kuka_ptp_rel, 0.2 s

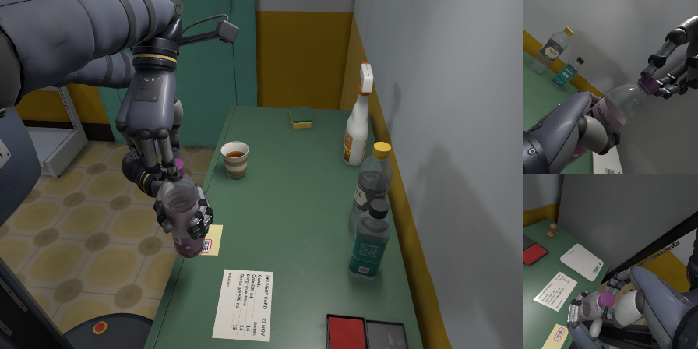R joints 119 -8 -100 84 -62 114 -4, 403 52 1173, 0 5 -100, 1 -100 -5, 24, tips 14 27 124, 25 66 125, 7 66 125, -10 42 57, -22 42 51. L joints 39 57 -87 132 117 40 14, 405 25 1060, 21 -98 -2, -98 -21 -6, 24, tips 16 -28 122, 21 -71 124, 4 -63 123, -12 -66 121, -28 -75 109. Torso joints 764. Camera 594 -354 1506, -10 76 -65, 99 11 -2

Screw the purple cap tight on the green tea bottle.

R: PTP_REL {A1 -0.38, A2 -0.40, A3 -0.56, A4 -2.36, A5 3.23, A6 0.72, A7 4.87}
R: GRIP(9.0)
R: SET_thumb({thumb_x 1.0, thumb_y -0.1, thumb_z 0.1})
R: SET_index({index_x -0.2, index_y 1.0, index_z 0.1})
R: SET_middle({middle_x 0.5, middle_y 1.0, middle_z 0.1})
R: SET_ring({ring_x 0.3, ring_y 1.0, ring_z -1.1})
L: PTP_REL {A1 -0.01, A2 -0.06, A3 -0.06, A4 0.14, A5 0.10, A6 0.13, A7 -0.27}
L: GRIP(8.8)
